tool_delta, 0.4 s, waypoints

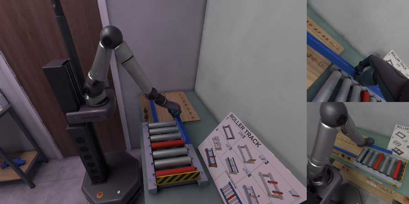R 123 600 743, 19 98 -7, 97 -17 17, 0, tips 16 41 124, 24 55 125, 9 54 125, -10 43 56, -22 42 51. Base. Camera 745, -2 55 84, 100 3 0

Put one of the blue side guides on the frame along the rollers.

R348525528496495498500t501522491i498489495m496488493r500500500l501499501 B500500500
